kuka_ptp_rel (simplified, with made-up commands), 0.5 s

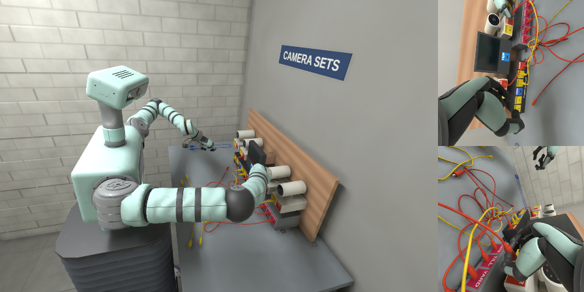R joints 92 38 -93 77 120 -34 -45, 579 2 136, 39 2 -92, -4 100 0, 2, tips 15 29 90, 16 47 91, 5 38 52. L joints 49 90 -49 142 67 -86 66, 412 306 193, 21 44 -88, -91 42 0, 12, tips 14 -22 91, 14 -57 92, 5 -37 62. Torso joints 298. Base. Camera 182 -668 779, 25 84 -48, 96 -26 5

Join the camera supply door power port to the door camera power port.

R: PTP_REL {A1 -2.00, A2 -2.38, A3 1.28, A4 -5.07, A5 0.72, A6 -0.57, A7 -1.67}
R: GRIP(0.0)
R: SET_thumb({thumb_x -0.2, thumb_y -5.7, thumb_z 3.9})
R: SET_index({index_x -0.6, index_y 5.9, index_z 4.8})
L: PTP_REL {A1 -0.08, A2 0.14, A3 0.04, A4 0.09, A5 -0.06, A6 0.11, A7 0.02}
L: GRIP(11.9)
